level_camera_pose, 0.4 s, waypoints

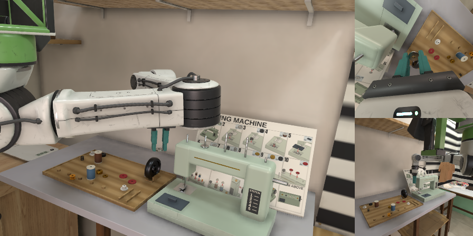R -39 358 895, 0 100 0, -97 0 -24, 26. Base. Camera 540, 2 27 96, 100 -6 0
R490590474500600500403500476026 B500500500

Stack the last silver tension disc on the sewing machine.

R499569470500600500401500514017
